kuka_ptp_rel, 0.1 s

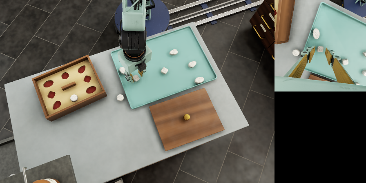R joints 24 47 97 0 36 -39, 776 -336 50, 0 0 -100, -25 97 0, 51. Torso joints 155. Camera 1200 -471 1083, -31 10 -94, 35 94 -2

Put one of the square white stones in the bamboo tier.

PTP_REL {A1 -0.01, A2 0.28, A3 0.10, A4 -0.01, A5 -0.37, A6 0.02}
